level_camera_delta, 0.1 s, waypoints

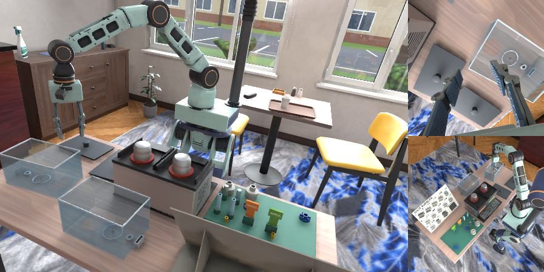R -433 461 873, 0 100 0, -86 1 -51, 57. Base. Camera 691, 5 44 90, 99 -11 0

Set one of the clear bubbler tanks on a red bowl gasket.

R470510520500473501492 B501499500
